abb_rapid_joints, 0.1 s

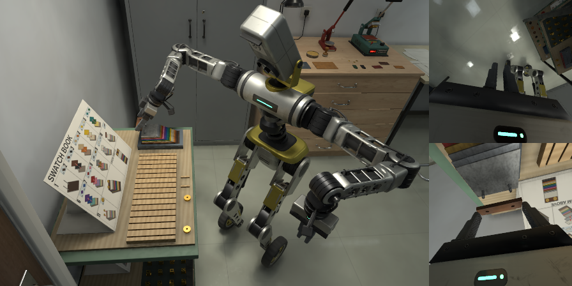R joints 119 85 -120 126 -124 82 84, 418 -422 127, 44 -37 -82, 65 76 0, 89. L joints 113 72 -101 97 98 -100 25, 419 400 179, 0 0 -100, 1 -100 0, 14. Torso joints 395. Base. Camera 958 520 915, -56 -51 -65, -70 71 5
T_ROB_R: MoveAbsJ [118.9,84.6,-120.3,125.7,-123.6,82.2,84.1], vmax, fine, tool0;
T_ROB_R: g_MoveTo 89.1;
T_ROB_L: MoveAbsJ [112.6,72.2,-101.3,96.6,98.1,-99.5,24.8], vmax, fine, tool0;
T_ROB_L: g_MoveTo 13.9;
Set_torso [394.7];
Set_base [0.0,0.0,0.0];

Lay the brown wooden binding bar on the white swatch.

T_ROB_R: MoveAbsJ [118.7,84.2,-120.3,125.3,-123.3,82.3,84.1], vmax, fine, tool0;
T_ROB_R: g_MoveTo 75.0;
